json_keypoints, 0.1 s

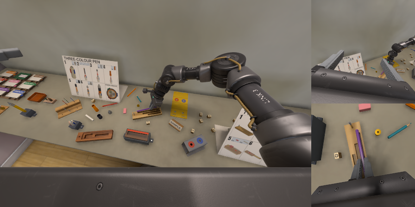R 528 32 59, -8 36 -93, 98 21 0, 9. L 424 418 533, 82 -51 -25, -57 -78 -25, 110. Base. Head 0 54. Camera 123 0 659, 59 0 -81, 0 -100 0
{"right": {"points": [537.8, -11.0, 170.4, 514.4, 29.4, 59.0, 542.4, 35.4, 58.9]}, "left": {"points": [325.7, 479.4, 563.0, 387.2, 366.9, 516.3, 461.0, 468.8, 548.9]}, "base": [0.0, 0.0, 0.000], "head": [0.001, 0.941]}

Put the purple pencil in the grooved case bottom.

{"right": {"points": [538.2, -11.8, 167.2, 515.5, 28.9, 55.9, 541.6, 34.3, 55.7]}, "left": {"points": [325.8, 479.4, 563.0, 387.3, 366.8, 516.3, 461.1, 468.7, 548.9]}, "head": [0.001, 0.940]}
